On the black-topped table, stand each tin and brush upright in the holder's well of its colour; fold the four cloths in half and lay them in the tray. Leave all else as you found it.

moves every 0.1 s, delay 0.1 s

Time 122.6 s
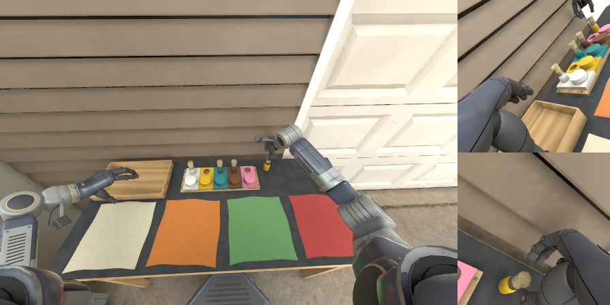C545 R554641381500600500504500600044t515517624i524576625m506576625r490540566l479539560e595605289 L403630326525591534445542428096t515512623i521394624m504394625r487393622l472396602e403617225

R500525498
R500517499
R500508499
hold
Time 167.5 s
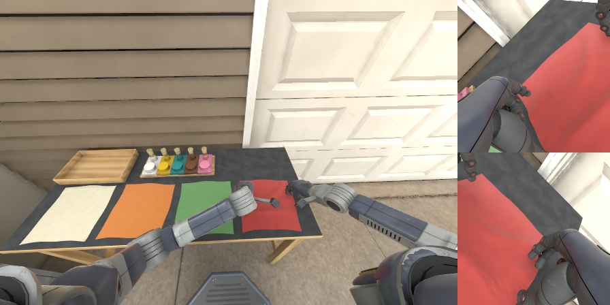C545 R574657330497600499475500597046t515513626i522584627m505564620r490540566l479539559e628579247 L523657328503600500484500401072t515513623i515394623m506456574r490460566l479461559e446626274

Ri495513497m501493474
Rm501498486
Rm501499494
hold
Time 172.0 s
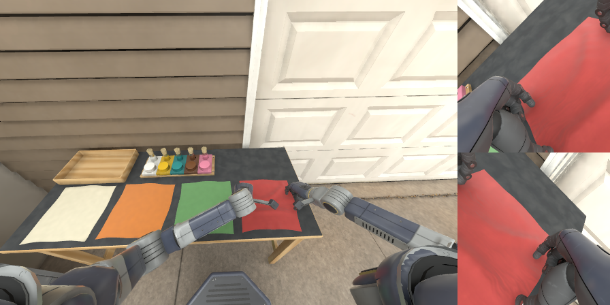C545 R573661330497600499475500597040t515509624i515585625m507543575r490540566l479539559e627582247 L523661329503600500484500401043t515496625i515419625m506456574r490460566l479461559e446627272

R498503499 L499504500t500498499m500500501r500500501l500500501
R498503499 L499504500
R498503499 L499503500
R499502499 L499501499
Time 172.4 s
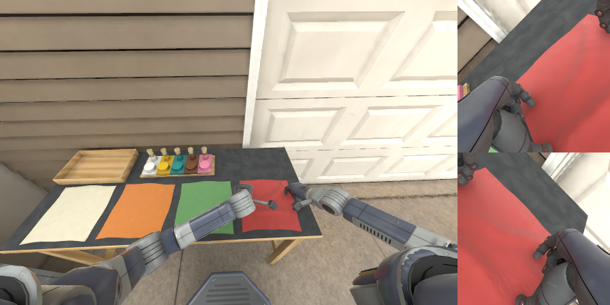C545 R573663330497600499475500597040t515509624i515584625m507543575r490540566l479539559e627584247 L523663329503600500484500401040t515491624i515416625m506456574r490460566l479461560e446627272

L499500499
hold
hold
R499500499 L499500499
R499502499
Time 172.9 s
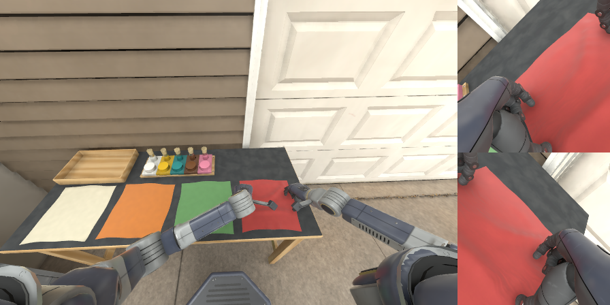C545 R573664330497600499475500597040t515509624i515584625m507543575r490540566l479539559e626584247 L523664330503600500484500401040t515491624i515416625m506456574r490460566l479461560e446627271

R499503499 L499501499
R499503499 L499501499
R499504499 L499501499
R499505499
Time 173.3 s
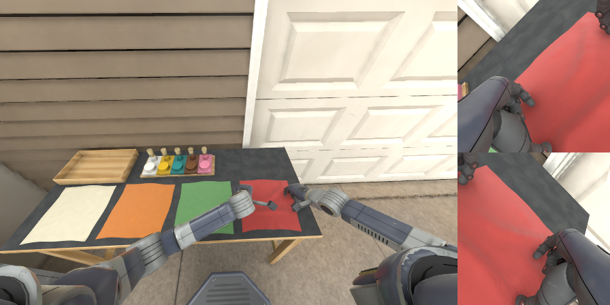C545 R573665330497600499475500597040t515509624i515584625m507543575r490540566l479539559e626585247 L523664330503600500484500401040t515491624i515416625m506456574r490460566l479461560e446628271

L500501500
R500504499i501500500 L500502500t500500501
R500503499
L499502499
Rt500502501
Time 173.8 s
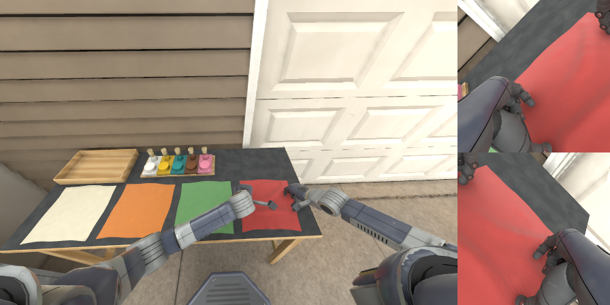C545 R573665331497600499475500597040t515509624i515584625m507543575r490540566l479539559e626585248 L523664330503600500484500401040t515491624i515416625m506456574r490460566l479461560e446627272

hold
hold
Rt500502500i500500501
Rt501500500i500498501
Rt500506500i500492500m500500498r500500499l500500499 Lt500493500i499505500
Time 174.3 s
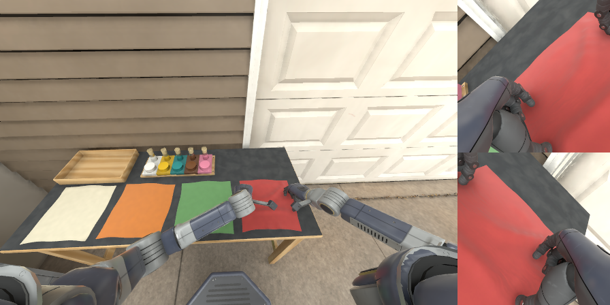C545 R573665331497600499475501597040t515509625i515584625m507543575r490540566l479539559e626585248 L523664330503600499484500401040t515491625i515416625m506456574r490460566l479461560e446627272

R499503498t501514499i501484498m500500497r500500497l500500498 Lt500492500i500505500
Rt501522497i502477496m500500497l501500497 L499503499t500497500i500505500
Rt502525496i502480496m500500497r500500497 Lt500501500i500501500
R499502501t502525496i501486497m500500497r500500497l501501497 Lt501493499i501508499m500500499r500500499l500500499
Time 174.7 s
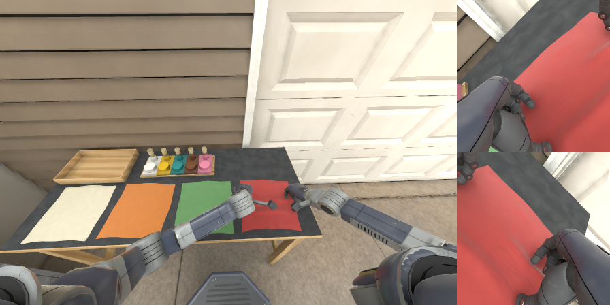C545 R573665330497600498475501597029t514512624i516569624m507543572r490540563l479539558e626585248 L523664330503600499484500401037t515490625i515420625m506456574r490460566l479461560e446627272

Rt501516497i500494499m500500497r500500497 Lt501484498i501516498m500500497r500500497l501500497
Rt500505500i499500501m500500497r500500497l500500498 L499502499t502476497i502522496
R499501500t500500501i499503502m500500497r500500497l500500498 Lt502475496i502519496m500500497r500500497
R500502500t500498501i499504502m500500497l500500498 Lm500500497r500500497l501500497
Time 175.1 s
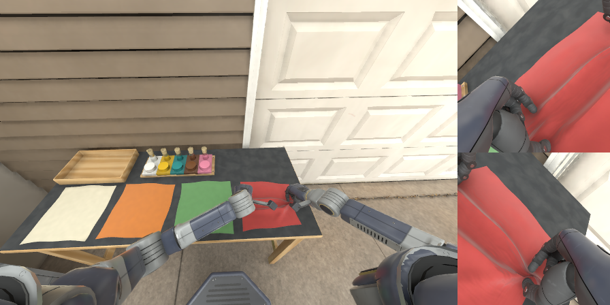C545 R573665330497600499475501597003t516532622i517557622m507543568r490540560l479540555e626585248 L523664330503600499484499401023t515483624i516434624m506456572r490460564l479461558e446627272

R500503499t499498502i499503502m500501498r499501499l500501499 Lt500494499i500503500m500500497r500500497
Rt499498501m500501500r499502500 Lt499502501i499498502m500500497r500500497
Rt499497501i499502501m500500502r500501502l500501502 L499501500t499505502i499496503m500500497r500500497l500500498
R500503499t500498501m500500503r500500503l500500502 Lt499505502m500500497r500499498
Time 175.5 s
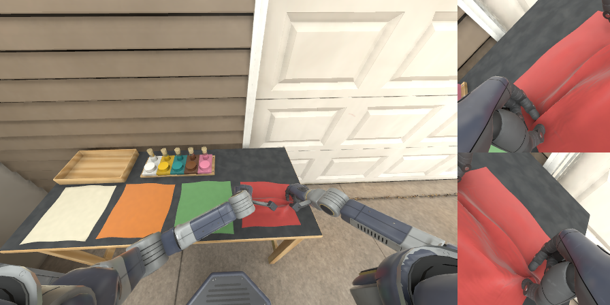C545 R573665330497600499474500597006t516531623i516560624m507544565r490541558l479540553e626585248 L523665330503600499484500401002t516466621i517443622m506456568r490460561l480461555e446628271

Rt500497501m500500504l500499503 L499502499i499496502l500499499
Rr500500503 Lm500500501r499498500l500499500
Rm499500503l501499502 L499502499m500500503r499499502l500499502
Rt499496501r500500502l501500502 Lt499505502m500500504r500500503l500500503
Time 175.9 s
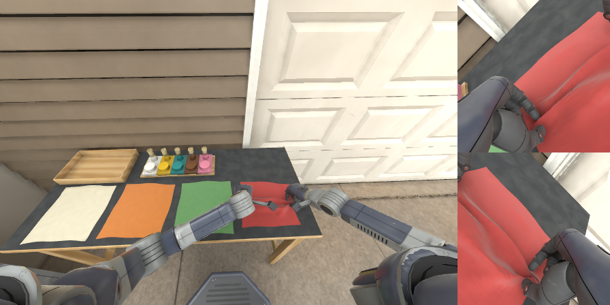C545 R573665330497600499474500597006t516531623i516560624m507544569r490541562l478540556e626585248 L523665330503600500484500401002t516467622i517443623m506456566r490459559l479460553e446628272

Ri499502501m500500502 Lm500500504r500501503
Rr500499501 L499501499r500501503l500501502
Rm500500502r500499501l500500501 L499502499m500500502l500501502
Li499497501m500500502
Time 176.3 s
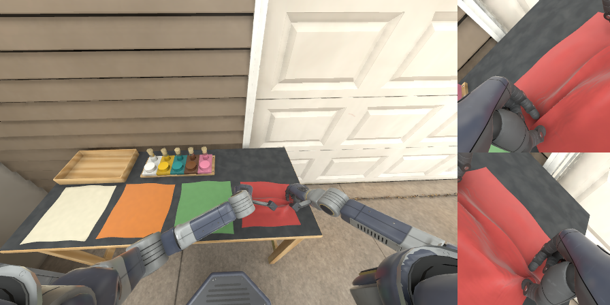C545 R572665330497600499474500597006t516531623i516560624m507544572r490540564l479539558e626585248 L523665330503600500484500401004t516468623i516441624m507457571r490460563l478461557e446628271

Rr500500501 Lr500500501
hold
Rt500501501i500499500 L499502499t500500501i500501500
Rt500505499i501495498m500500497r500501498l500500498 Lt500496499i501505499m500500498r500499498l501499498
Rt500507499i501492498r500500497 Lt500494498i501507498m500500497r500500497
Rt500507498m500500497l501501497 L499502499t500494498i501507498m500500497r500500497l501499498
Rm500500497r500500497 Lm500500497r500500497l500500498
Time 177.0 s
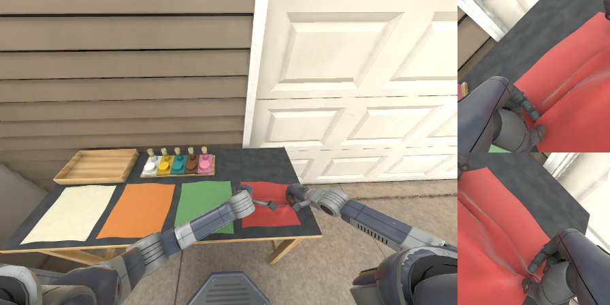C545 R573665330497600499475500597001t516533623i517554623m506544570r490541563l478539557e626585248 L523665330503600500484500401000t516466623i517446623m507457570r490460562l479460556e446628272

Rt500507499i500497499m500500497r500500497l501501498 Lm500500497l500500498
Rm500500497l500500498 Lt500495499m500500497r500499497l500500498
Rm500500497r500500497l500500498 Lm500500497l500499498
Rt500508498i500497499m500500497l500500498 Li500503499m500500497r500499497l500499498
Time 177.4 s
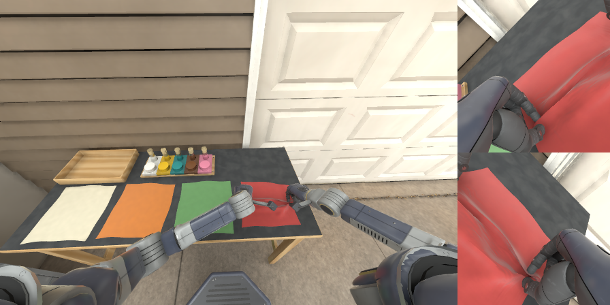C545 R573665330497600499475500597000t516534623i517553623m506544567r490540560l479540554e626585248 L523665330503600500484500401000t516465623i517447623m507456566r490459559l479460554e446628272

Rm500500497r500501498l500501498 L499502500l500499498
Ri500496499m500501498l500501498 Lm500499498r500499498
Rm500501498r499501499 Lt500495499
Rr499501499 Lr499498499
Rt500508498
Rr500501499 Lt501494499i501504499
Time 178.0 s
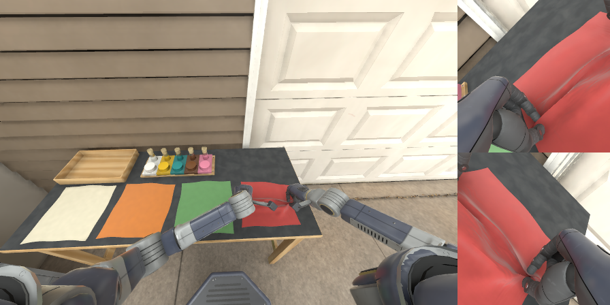C545 R573665330497600499475500597000t516534623i517552623m507545563r490542557l478541551e626585248 L523665330503600500484500401000t515465623i517447623m507455563r490457556l478459551e446628272

Rt500509498r500501499
R500503500t500510497i501495498 L499502501t501493498i501506498
R500502500t500512496i501493497 L499502501t501491497i501508497
R499501501i501492497 L499501501t501490497
R499500501 L499500500
R499499500 L499498500
R500497499 L499497500i501507498
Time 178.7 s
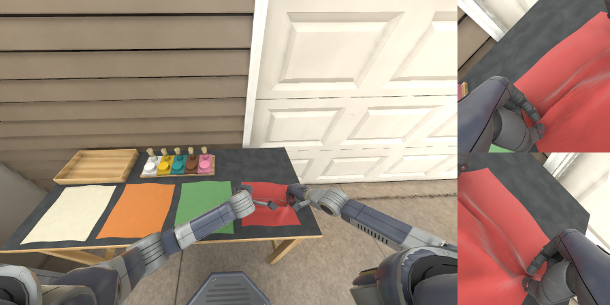C545 R572665330497600499475501597000t516535623i517552623m507545563r490543556l478541551e626585248 L523665330503600499484500401000t516463623i517449623m507455563r490457556l478459551e446628272

R500496499t500512497 L499496499
R499495499 L499495498
R499494499t500511497 L499494499t501490497i502508497
R499493499i502490497 L499493499
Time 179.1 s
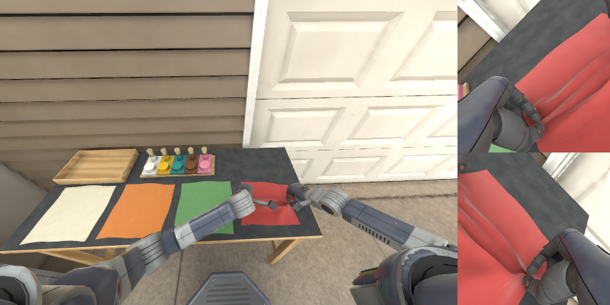C545 R572663330497600499475500597000t516537623i517553624m507545563r490543556l478541551e627584247 L523663329503600500484500401000t516463623i517449623m507455563r490457556l478459551e446627271

R499492499 L499492499i501508497
R499491499t500511496 L499491499
R499490499i501489495 L500491499t500489497
R500490499t500512496 L500491499
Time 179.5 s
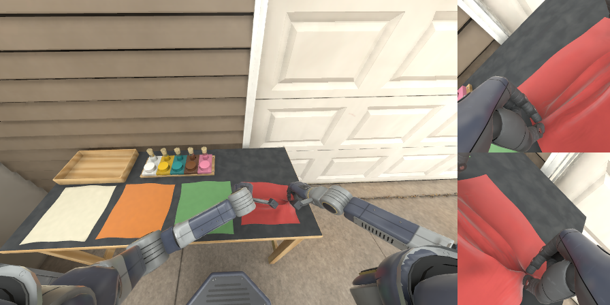C545 R572660330497600499475500597000t516537623i517553625m507545563r490543556l478541551e627582247 L523660329503600500484500401000t516463623i517449623m507455563r490457556l478459551e446627272

R499491499 L499491499
R499494499i502489496 L499493499t501489496i502509496
hold
hold
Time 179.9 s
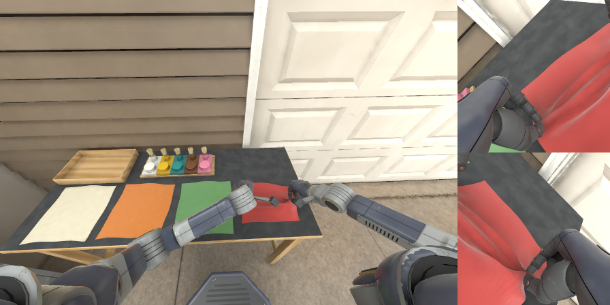C545 R572657330497600499475500597000t516538623i517553624m507545563r490543556l478541551e628580247 L523656329503600500484500401000t516463624i517449624m507455563r490457556l478459551e447626274

hold
hold
R499494500 L499494500
R499487501 L499488500
R499482501 L499483500
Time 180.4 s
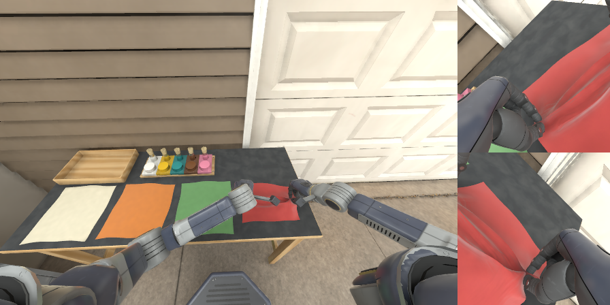C545 R573655330497600499475500597000t516538623i517553625m507545563r490543556l478541551e628579247 L523655330503600500484500401000t516463623i518449624m507455563r490457556l478459551e447626274

R499480501 L499480501
R499478501 L499478501
R499477502e503481505 L499478501
R498477502e503480505 L499478501
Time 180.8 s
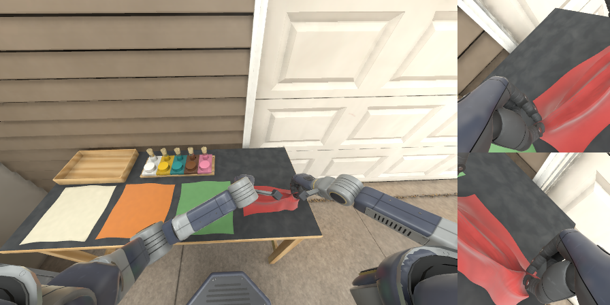C545 R573646331497600499475500597000t516538623i517553625m507545563r490543556l478541551e629574248 L523646330503600500484500401000t516463623i518449624m507455563r490457556l478459551e448624277

R499478503e502481505 L498478502
R499478505 L498478504
R499478507 L498478506e502488515
R499479508 L499479506
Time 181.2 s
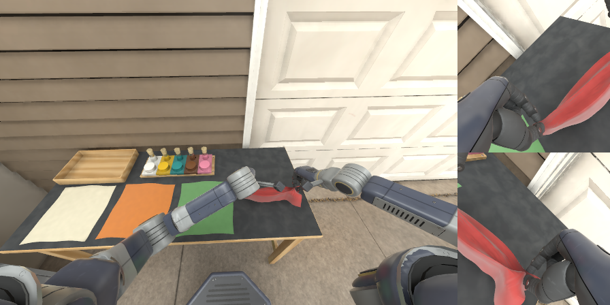C545 R572637333497600499475500597000t516538623i517553625m507545563r490543556l478541551e630565250 L523637332503600500484500401000t516463623i518449624m507455563r490457556l478459551e449621282

R499480509 L498480507
R499482509 L498482507
R499484507 L499484507
R499487506 L499487505
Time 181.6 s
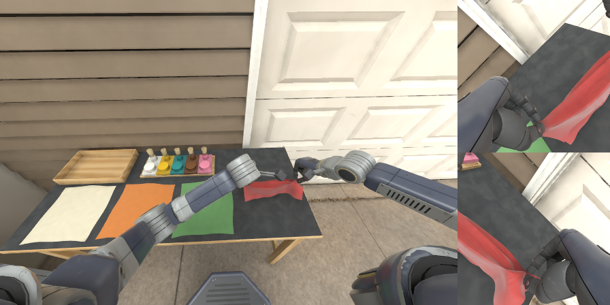C545 R572629337497600499475500597000t516538623i517553625m507545563r490543556l478541551e630560253 L522629335503600500484500401000t516462623i518449624m507455563r490457556l478459551e451616288

R500490504 L498490503
R500494502 L498494502
R499498500
hold
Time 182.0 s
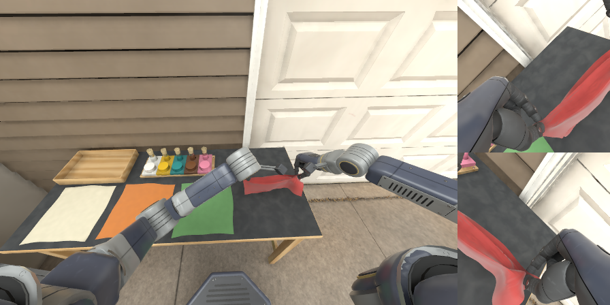C545 R572625339497600499475500597000t516538623i517553625m507545563r490543556l478541551e629558254 L522625337503600500484500401000t516462623i518449624m507455563r490457556l478459551e451614290

hold
hold
hold
hold
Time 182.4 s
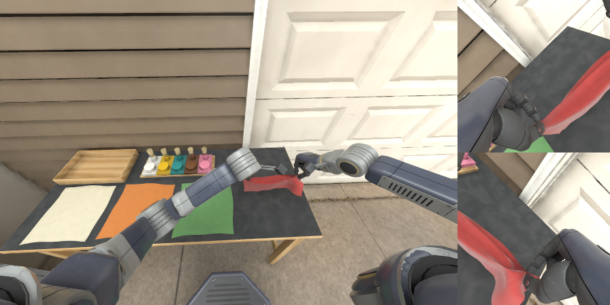C545 R572625339497600499475500597000t516538623i517553625m507545563r490543556l478541551e629558255 L522625337503600500484500401000t516462623i518449624m507455563r490457556l478459551e451614290

hold
hold
hold
hold
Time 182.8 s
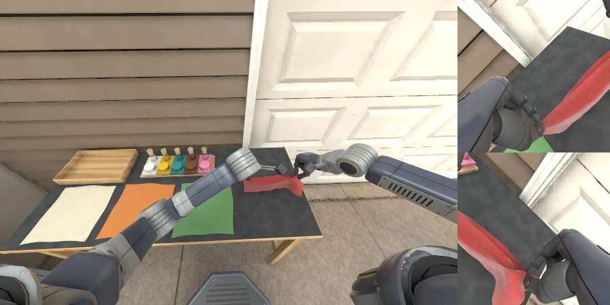C545 R572625339497600499475500597000t516538623i517553625m507545563r490543556l478541551e629558255 L522625337503600500484500401000t516462623i518449624m507455563r490457556l478459551e451614290

hold
hold
hold
hold
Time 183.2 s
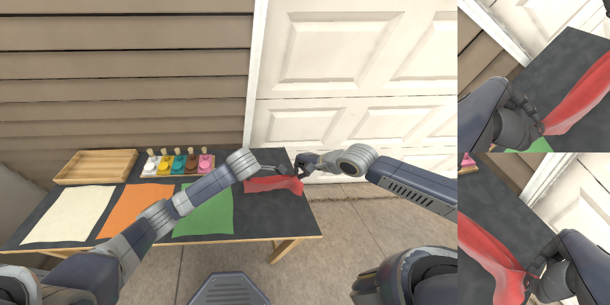C545 R572625339497600499475500597000t516538623i517553625m507545563r490543556l478541551e629558255 L522625337503600500484500401000t516462623i518449624m507455563r490457556l478459551e451614290

hold
hold
hold
hold
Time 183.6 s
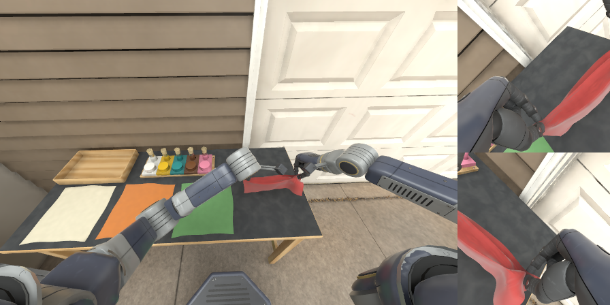C545 R572625339497600499475500597000t516538623i517553625m507545563r490543556l478541551e629558255 L522625337503600500484500401000t516462623i518449624m507455563r490457556l478459551e451614290

hold
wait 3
B500503500
B501509500
B503517500
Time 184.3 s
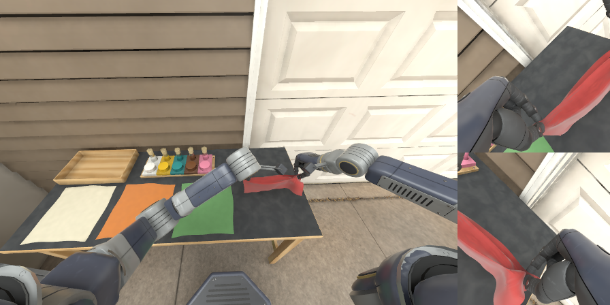C545 R572626339497600499475500597000t516538623i517553625m507545563r490543556l478541551e629558255 L522625337503600500484500401000t516462623i518449624m507455563r490457556l478459551e451614290

B504525500
B505533501
B506540501
B506546500
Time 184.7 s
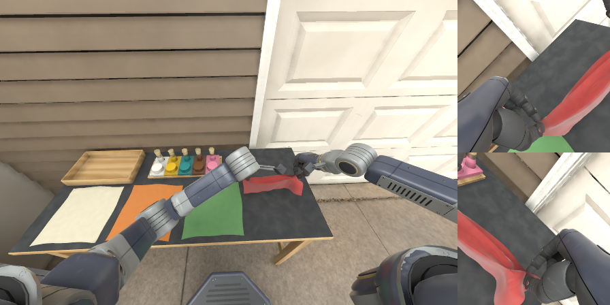C545 R572625339497600499475500597000t516538623i517553625m507545563r490543556l478541551e631558255 L522625337503600500484500401000t516462623i518449624m507455563r490457556l478459551e453614290

B507552500
B508557501
B509562501
B509565501
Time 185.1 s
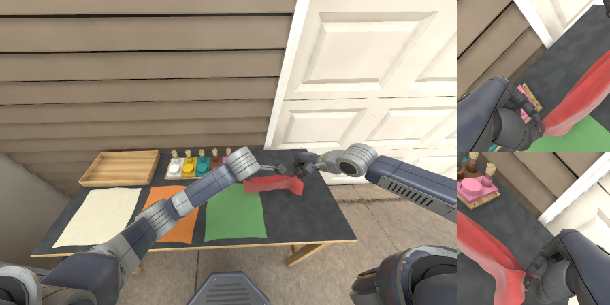C545 R572625339497600499475500597000t516538623i517553625m507545563r490543556l478541551e632558255 L522625337503600500484500401000t516462623i518449624m507455563r490457556l478459551e454614290

B510567501
B510569501
B510570500
B510569500
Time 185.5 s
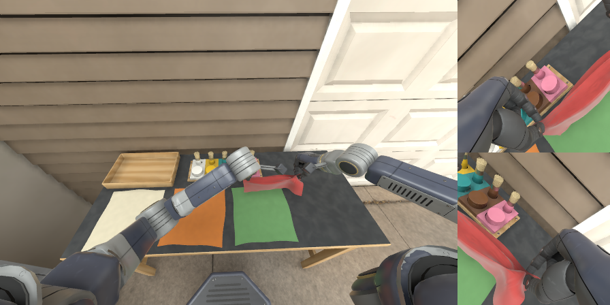C545 R572625339497600499475500597000t516538623i517553625m507545563r490543556l478541551e633558254 L522625337503600500484500401000t516462623i518449624m507455563r490457556l478459551e455614290

B510567501
B509565501
B508562501
B508557500
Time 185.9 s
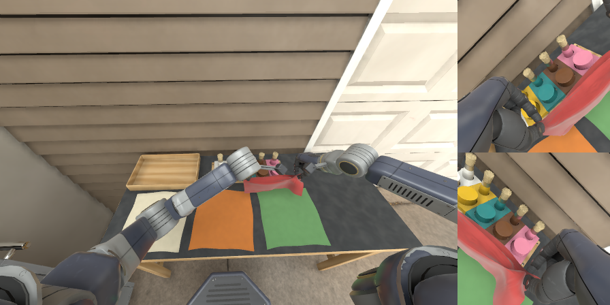C545 R573625339497600499475500597000t516538623i517553625m507545563r490543556l478541551e633558254 L523625337503600499484500401000t516462623i518449624m507455563r490457556l478459551e455614290

R500499498 L500499498 B508552500
B507547501
B506540501
B505533500
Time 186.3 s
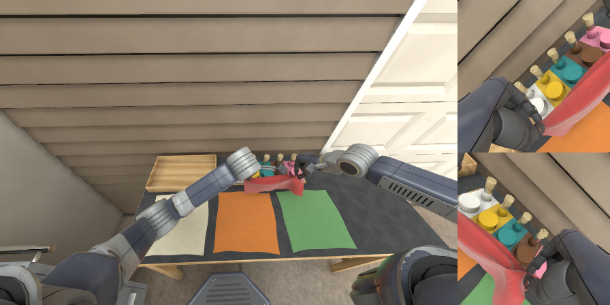C545 R573625339497600499475500597000t516538623i517553625m507545563r490543556l478541551e632558254 L523625337503600500484500401000t516462623i518449624m507455563r490457556l478459551e455614290

B503526500
B502518500
B501510500
hold
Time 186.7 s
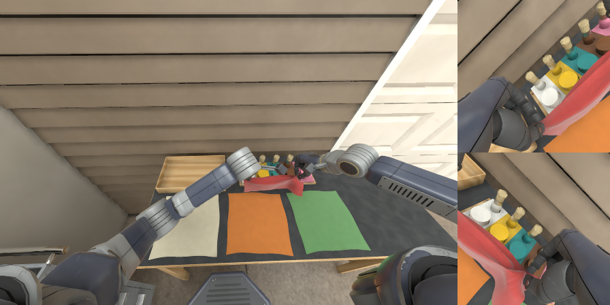C545 R573625339497600499475500597000t516538623i517553625m507545563r490543556l478541551e631558254 L523625337504600500484500401000t516462623i518449624m507455563r490457556l478459551e453614290

hold
hold
hold
hold
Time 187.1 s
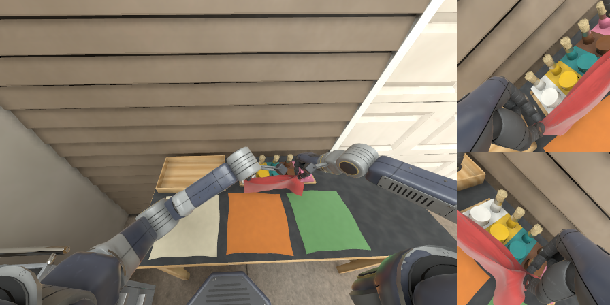C545 R572626339497600499475500597000t516538623i517553625m507545563r490543556l478541551e629558254 L522625337503600500484500401000t516462623i518449624m507455563r490457556l478459551e451614290

hold
hold
hold
hold
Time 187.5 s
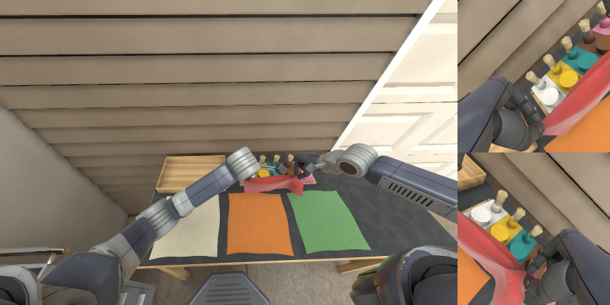C545 R572625339497600499475500597000t516538623i517553625m507545563r490543556l478541551e630558255 L522625337503600500484500401000t516462623i518449624m507455563r490457556l478459551e452614290

hold
R492499499 L492499499
R485499499 L485499499
R478499498 L478500498
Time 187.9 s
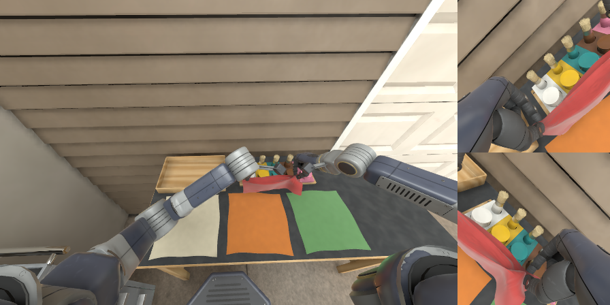C545 R570625339497600499475500597000t516538623i517553625m507545563r490543556l478541551e629558255 L520625337503600500484500401000t516462623i518449624m507455563r490457556l478459551e451614290

R474499498 L474500498
R470499498e495504522 L470499498
R466499498e493504528 L466499498
R463499498e490507531 L463500498
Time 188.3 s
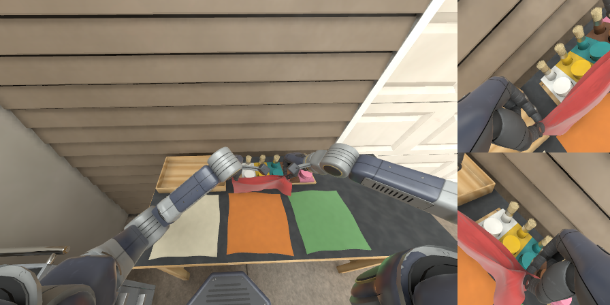C545 R559625339497600499475500597000t516538623i517553625m507545563r490543556l478541551e628559263 L509625337503600500484500401000t516462623i518449624m507455563r490457556l478459551e444618286

R462500498e487508533 L462500498e479508483
R461500498e486508533 L461500498
R461499498e483507534 L461499499
R461500497e479507535 L462500498
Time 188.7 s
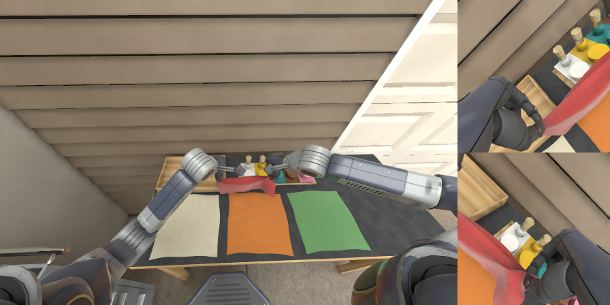C545 R543626338497600499475500597000t516538623i517553625m507545563r490543556l478541551e622563276 L493626336503600500484500401000t516462623i518449624m507455563r490457556l478459551e435622278

R461499497500501500500e476507535 L462499498
R461499498e474506534 L461500498
R462499498e471506532 L461500498
R462500498e470506530 L461499498500501501500
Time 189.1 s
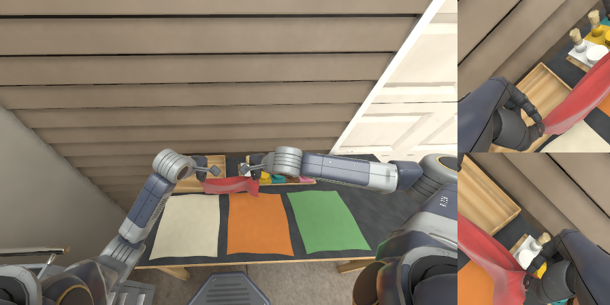C545 R524626337497600499475501597000t516538623i517553625m507545563r490543556l478541551e609566295 L474625335504600500484500401000t516462623i518449624m507455563r490457556l478459551e429626266

R462500498e469505528 L462500498
R462501498e466505526 L462501499
R462502499e463505524 L462502500
R462503501e464505521 L462503501
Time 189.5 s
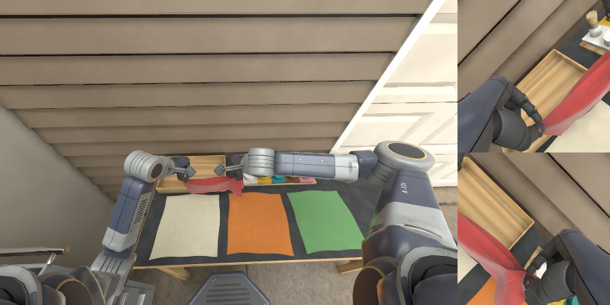C545 R509626337497600499475501597000t516538623i517553625m507545563r490543556l478541551e598568304 L459626335503600500483500402000t516462623i518449624m507455563r490457556l478459551e426627261

R463503502e464505518 L463504502
R466504502e465504515 L466504502
R469504501e471505511 L469503502
R474503501e474504508 L474502501
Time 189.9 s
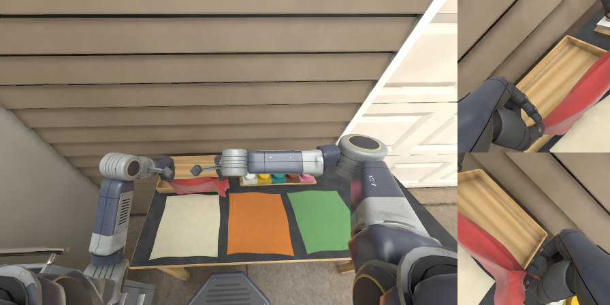C545 R494628338498600499475501597000t516538623i517553625m507545563r490543556l478541551e582569312 L444627336503600500483500402000t516462623i518449624m507455563r490457556l478459551e424628256

R479502501e479502506 L479502500
R485501500e484502504 L484502500
R489500500e488500503 L489501500
R495501500e494502501 L494500500
